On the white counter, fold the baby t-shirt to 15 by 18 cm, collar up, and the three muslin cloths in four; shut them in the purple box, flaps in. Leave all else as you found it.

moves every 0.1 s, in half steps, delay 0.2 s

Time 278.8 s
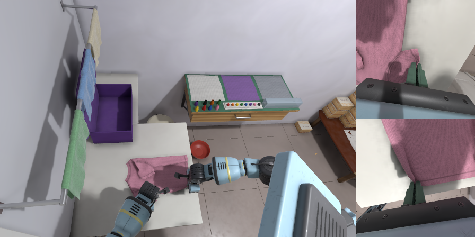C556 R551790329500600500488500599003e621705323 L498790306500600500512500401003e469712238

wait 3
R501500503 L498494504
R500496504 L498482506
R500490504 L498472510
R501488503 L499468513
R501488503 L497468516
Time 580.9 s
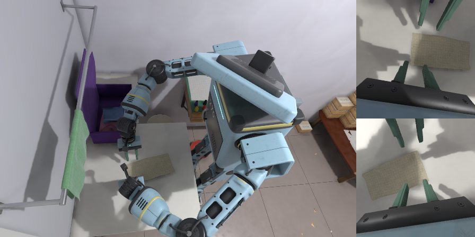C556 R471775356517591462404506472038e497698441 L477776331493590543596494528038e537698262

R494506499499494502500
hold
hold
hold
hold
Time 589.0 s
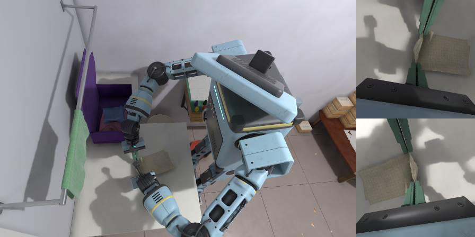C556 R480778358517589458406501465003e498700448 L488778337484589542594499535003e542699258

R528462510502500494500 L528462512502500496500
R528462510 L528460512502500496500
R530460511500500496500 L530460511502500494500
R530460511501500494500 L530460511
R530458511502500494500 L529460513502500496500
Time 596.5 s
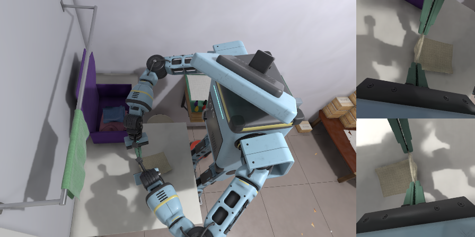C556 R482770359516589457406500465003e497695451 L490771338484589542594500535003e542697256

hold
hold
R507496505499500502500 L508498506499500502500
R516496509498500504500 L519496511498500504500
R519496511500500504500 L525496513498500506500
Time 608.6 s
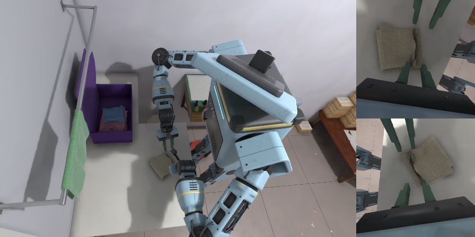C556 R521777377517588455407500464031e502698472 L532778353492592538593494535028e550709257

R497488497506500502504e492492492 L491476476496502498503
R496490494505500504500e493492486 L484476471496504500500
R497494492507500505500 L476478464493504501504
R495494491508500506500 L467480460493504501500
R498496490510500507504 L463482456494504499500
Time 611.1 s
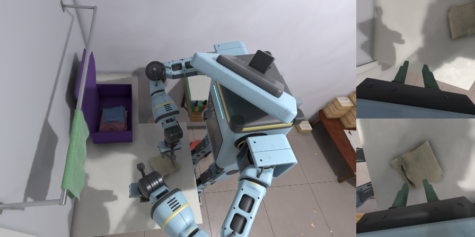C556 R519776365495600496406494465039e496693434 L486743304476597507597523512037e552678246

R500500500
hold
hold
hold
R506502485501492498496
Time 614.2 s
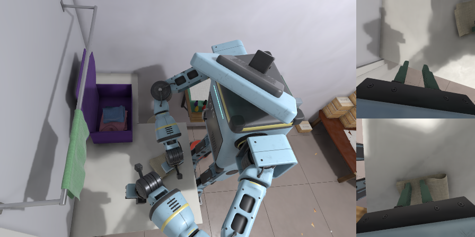C556 R527790350504600503420505441023e504703416 L484741303474596505596525511037e552678246

R506502507501500498506
R506502507
R507502505500500500506e498494499
R507502505
R507502505501500498507
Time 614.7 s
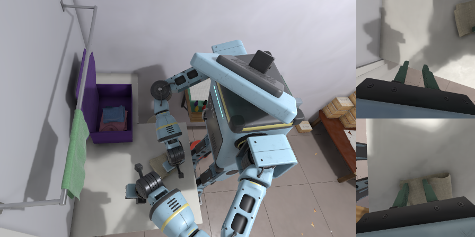C556 R528790352504600503420505440042e504702417 L484741303474596505596525511037e552678246

R506502507
R504502506501500498506
R507502505
R507502505500500500506
R506502507
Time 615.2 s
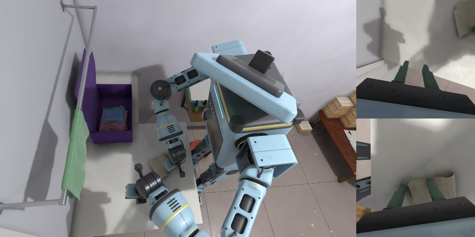C556 R530789353504600503420505440055e503702417 L484741303474596505596525511037e552678246

R504502506
R503502503
hold
hold
R502490501
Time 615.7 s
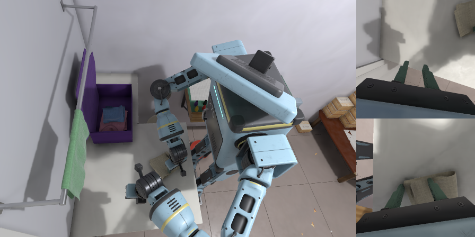C556 R531789354504600502420505440061e503702418 L484741303474596505596525511037e552678246

R501480503503500499497
R499476502
R500478500
R499482502
R497484503
R497486503
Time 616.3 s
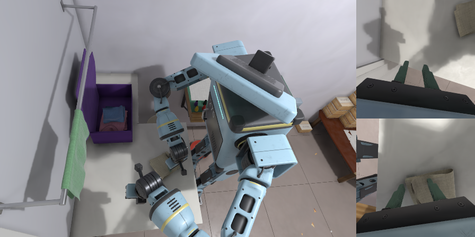C556 R531784354504600503420506440058e502699418 L484741303474596505596525511037e552678246

R498488506497500501496
R498490510
R495490515498500504497
R492490518498500504500
R491492520496500505500
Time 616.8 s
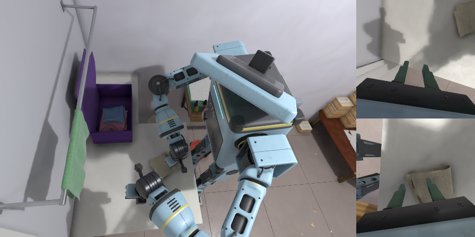C556 R530781356503600502420504440051e500697421 L484741303474596505596525511037e552678246

R492494525496500505500
R491494527496500505495
R489496530495500507500
R489498530495500507500
R494500519
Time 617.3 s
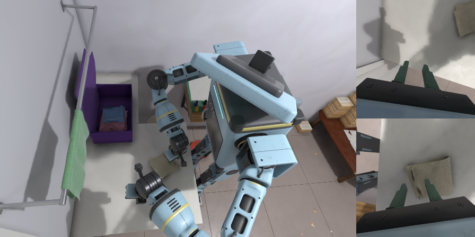C556 R528779362499600498420498440046e498694428 L484741303474596505596525511037e552678246

hold
hold
hold
R482500501503500499491
R463500504503500497483
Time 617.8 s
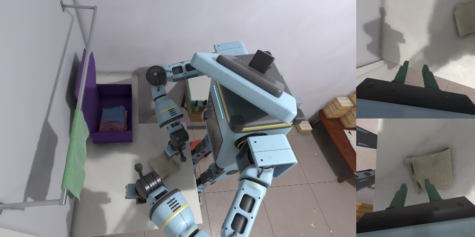C556 R527779366496600497420495440046e497694431 L484741303474596505596525511037e552678246

R456502505504500495500
R458504506505500493492
R463504506
R467504505502500496491
R472506505502500496500
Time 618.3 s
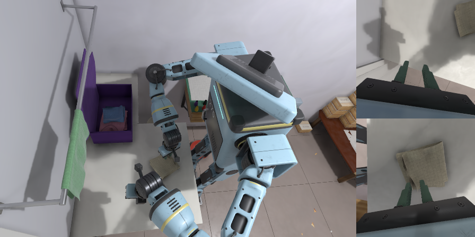C556 R517779367500600500420500440021e496692433 L484741303474596505596525511037e552678246

R477506503503500497495
R484506502
R490508502
R495512502
R497516501
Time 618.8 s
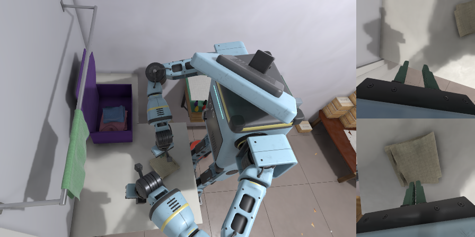C556 R511781367502600502420503440005e496693434 L484741303474596505596525511037e552678246

R499520502
R499524502
R500526500
R500524500
R500518500
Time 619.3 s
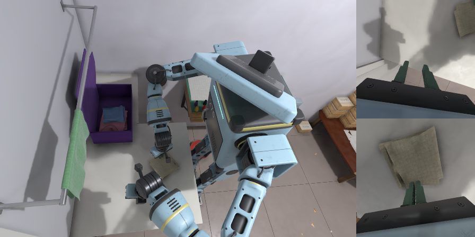C556 R511786368502600502420503440005e497696434 L484741303474596505596525511037e552678246

R499512502500500500506
R503506503
R505502504500500500507
R507502505
R507502505501500498506
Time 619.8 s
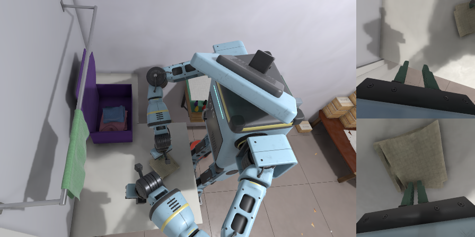C556 R511790368502600502420503440017e498698434 L484741303474596505596525511037e552678246

R507502505
R507502505500500500507
R507502505
R506502507500502500506
R506502507
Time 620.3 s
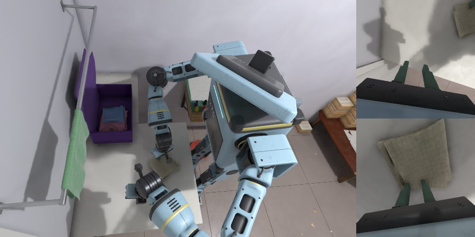C556 R513790369503600502420503440030e498698435 L484741303474596505596525511037e552678246

R507502505501500498506
R507502505
R507502505500500500507
R508502506e498494499
R507502505500500500506
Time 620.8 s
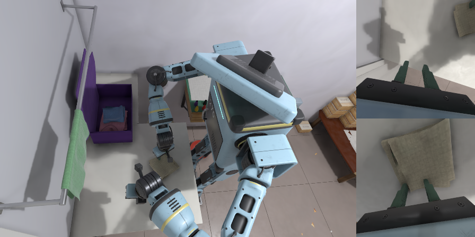C556 R514789371503600502420504440048e498698436 L484741303474596505596525511037e552678246

R507502505
R507502505501500498507
R508502506
R507502505
R505496504
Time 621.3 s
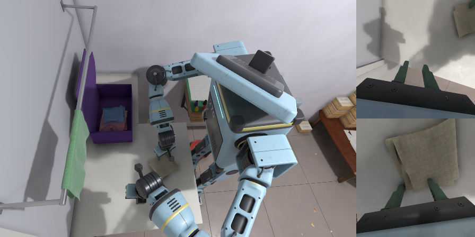C556 R516789372503600501420503440062e497697436 L484741303474596505596525511037e552678246

R504488502
R503478499
R501472498500500500497
R501472498500500500497
R501476498
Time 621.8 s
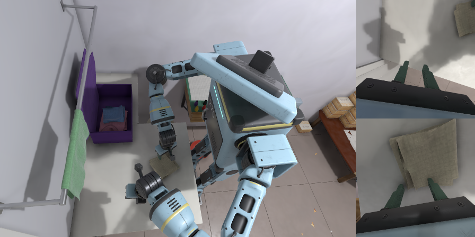C556 R517786372503600502420503440060e497695437 L484741303474596505596525511037e552678246

R501484498500498500500
R502488496500494500500
R503490493500488500500
R504490491500484500497
R503492488500480500500
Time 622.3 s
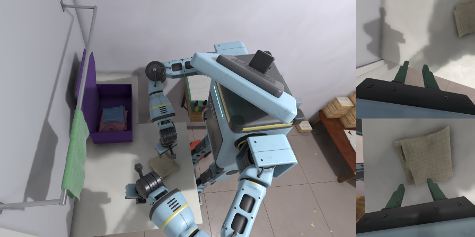C556 R517781372503600502422503438059e496692436 L484741303474596505596525511037e552678246

R504492486500474500500
R505492485500470500500
R505494485500468500496
R505494483500466500500
R505494483500466500500
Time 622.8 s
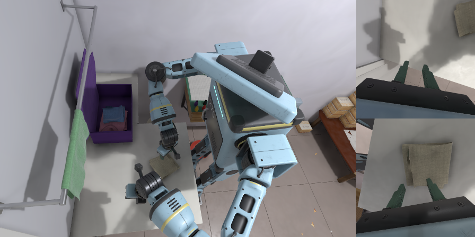C556 R518779368502600502438503422052e496690432 L484741303474596505596525511037e552678246

R505496483500466500500
R506496481500464500500
R505496483500464500500
R505498483500466500496
R505500485500468500500
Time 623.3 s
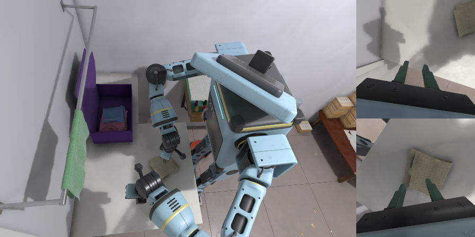C556 R520777363501600503467503406052e497688426 L484741303474596505596525511037e552678246

R505498485500470500500
R505498485500472500500
R505500485502474501500
R506502487502474501500
R506502487500472500497
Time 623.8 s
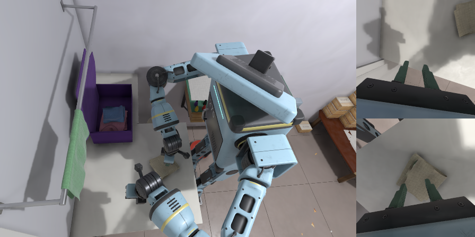C556 R521777359500600504494504400048e498687421 L484741303474596505596525511037e552678246

R506502485500472500500
R506502485502472501500
R504502486502472501500
R505502485500472500500
R505502485500472500500
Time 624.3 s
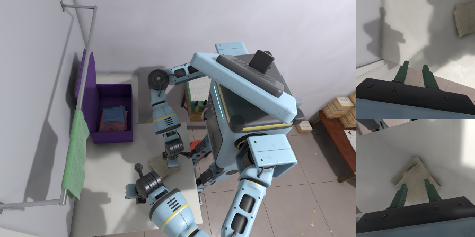C556 R523778355499600505520505402045e499687416 L484741303474596505596525511037e552678246

R506504485502470501500
R506504485502470501497
R506504487502470501500
R506506487502470501500e508508486
R506506487502474501500e507520494
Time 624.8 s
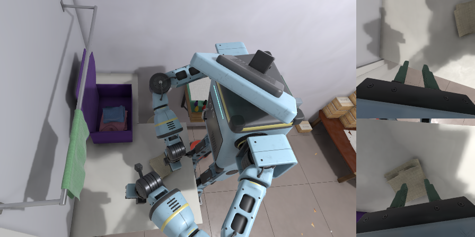C556 R524779351497600505546506411042e501687411 L484741303474596505596525511037e552678246

R504504491500484500500e504518500
hold
hold
R502500501500500500500
R502502501
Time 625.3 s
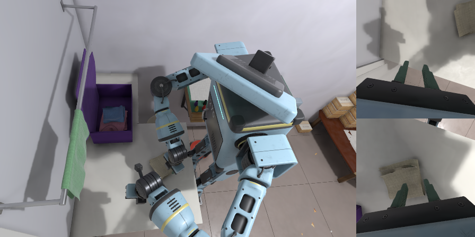C556 R525779349496600506560507420042e502690410 L484741303474596505596525511037e552678246

R500508500
R499516497
R499520497e505520498
R499520497e506526502
R499518497e507528505
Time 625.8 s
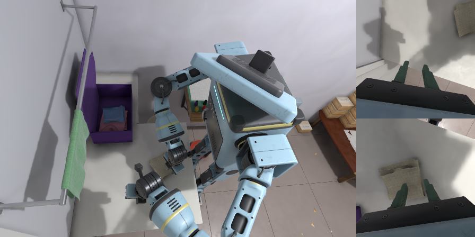C556 R525782349496600506560507420042e503692410 L484741303474596505596525511037e552678246

R501516498e507526505
R500514500e504518502
R500514500e503512499 L500502500
R500514500
R500512500
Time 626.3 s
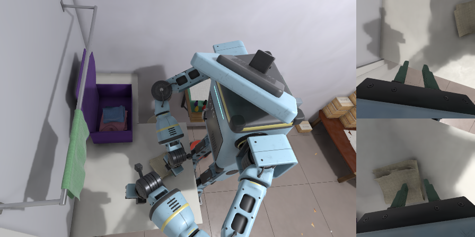C556 R525786349496600506559507420042e504698411 L484741303474596505596525511037e552678246

R500512500
R500510500
R500508500
R500506500
R500504500
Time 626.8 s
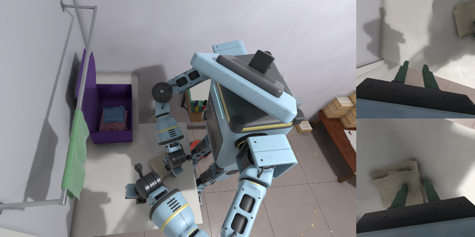C556 R525789349496600506559507420042e505700411 L484741303474596505596525511037e552678246

hold
hold
R499502502500500500496
R498502504500500500493
R498502504
R496502505502500501495
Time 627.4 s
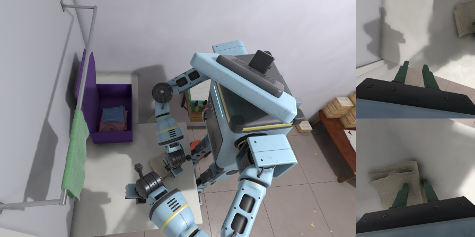C556 R525790349496600505560506420035e505700411 L484741303474596505596525511037e552678246

R495502507
R495502507500500500496
hold
R496502505500500500496
hold
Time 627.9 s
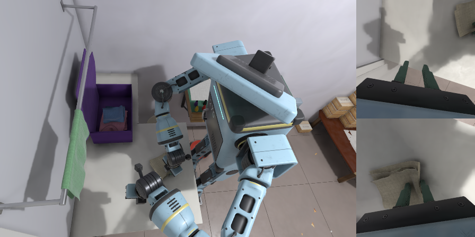C556 R524790350496600505560506420027e505700412 L484741303474596505596525511037e552678246

R498502504500500500496
R496502505
R496504505500500500496
R496504505
R498504504500500500496
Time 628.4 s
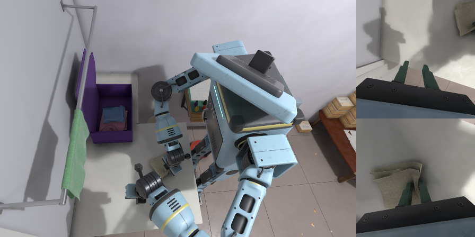C556 R523790351496600505560507420015e504699413 L484741303474596505596525511037e552678246

R496504505
R496504505500500500497
R496504505
R498506506500500500497
R497506507
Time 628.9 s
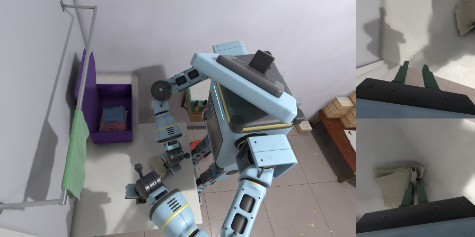C556 R523790351496600505560507420010e504699413 L484741303474596505596525511037e552678246

R497506507
R495506507
hold
R498506506
hold
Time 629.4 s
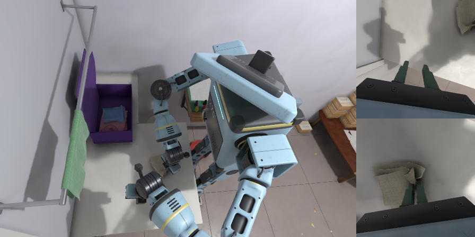C556 R522790352496600505560506420008e503699414 L484741303474596505596525511037e552678246

hold
hold
R498504504
R498498504
R496492505498500499500
R495484507497500497500
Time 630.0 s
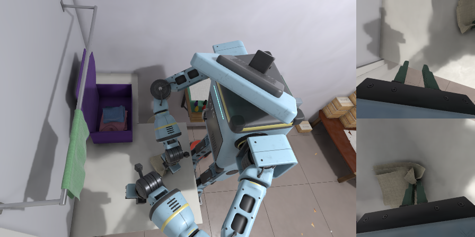C556 R522789353496600505560507420007e503698415 L484741303474596505596525511037e552678246

R497476507495500496500
R497472507495500496495
R495470507496500498500
R495468507496500498500
R495468507497500497500
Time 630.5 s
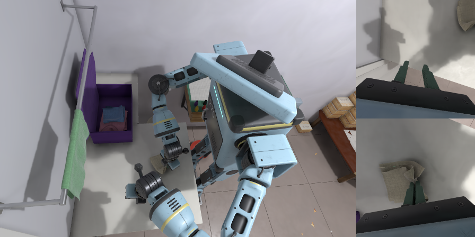C556 R521783355499600502560502420003e500695420 L484741303474596505596525511037e552678246

R496470509
R495470511
R496470509
R493470510
R493468512
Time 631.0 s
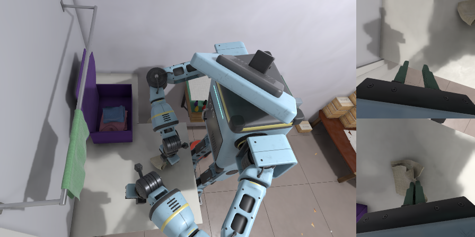C556 R519775357500600500560500420003e497689424 L484741303474596505596525511037e552678246

R493468512
R494468513
R494466515
R493466517
R491464516
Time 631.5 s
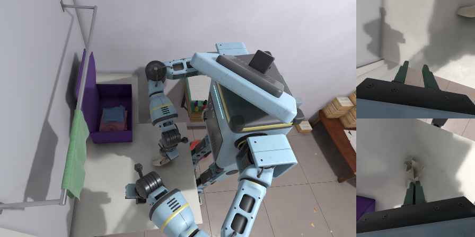C556 R518766361500600500560500420003e495683429 L484741303474596505596525511037e552678246

R491464516
R490462518
R490464518
R495476511
R498492504
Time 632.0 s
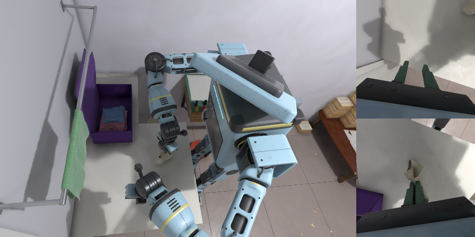C556 R515756365500600500560500420003e494676435 L484741303474596505596525511037e552678246

hold
hold
hold
hold
hold
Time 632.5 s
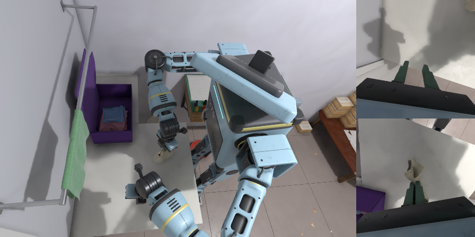C556 R515755366500600501560500420003e494676436 L484741303474596505596525511037e552678246

hold
hold
hold
hold
hold
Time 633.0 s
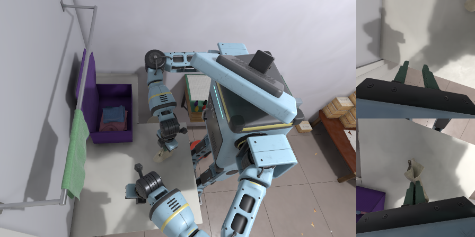C556 R515755366500600500560500420003e494676436 L484741303474596505596525511037e552678246

hold
hold
hold
hold
hold
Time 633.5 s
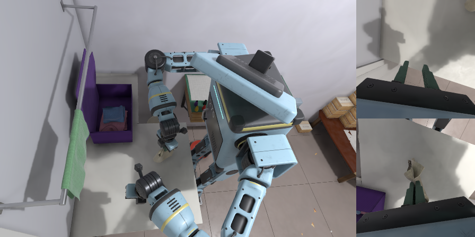C556 R515755366500600500560500420003e494676436 L484741303474596505596525511037e552678246

R494478515497504501500
R485458530497506503500
R478450536496506505500
R478454536498506506500
R476456535498506504500
R472460534498508504500
R472464536496508505500
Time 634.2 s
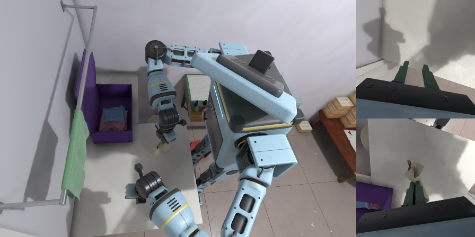C556 R510744374496600497556500417003e494668448 L484741303474596505596525511037e552678246

R469466537496508505500
R466468538498508506500
R466472538498510504500
R464476539498510504500
R461480540498512506500
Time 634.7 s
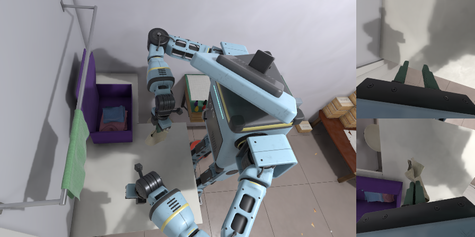C556 R502735383492600495550500413003e496662462 L484741303474596505596525511037e552678246

R458480543498512506500e517484547
R452480545499514506500
R448480545499514506500
R447484542498514506500
R444486539498514506500
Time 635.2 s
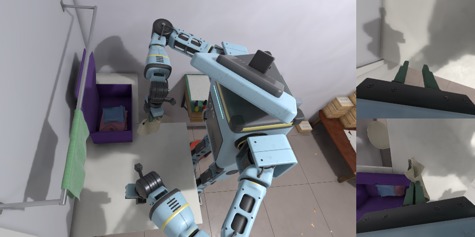C556 R491729395486599495539500408003e500659474 L484741303474596505596525511037e552678246

R442488538499514506500
R444492535499514506500
R444496528498514506500
R442500523498512504500
R437502521500512504500
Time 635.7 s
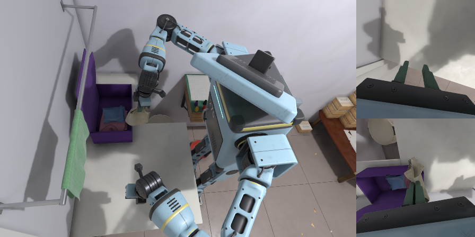C556 R476726405481598495527500404003e504659482 L484741303474596505596525511037e552678246

R434508517500512504500e497502492
R433512515500512504500e494502489
R434512513498512504500
R438518512499510502500
R446516509501506503500
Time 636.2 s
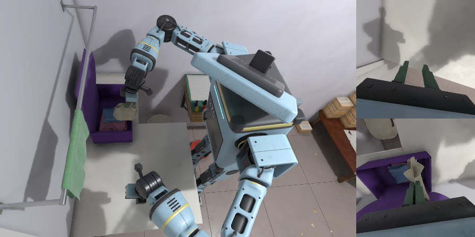C556 R458727409477597497516500401003e502661480 L484741303474596505596525511037e552678246

R454518506501504503500
R463522506500504500500
R470526504
R472532503499500497500
R477540503498500495500
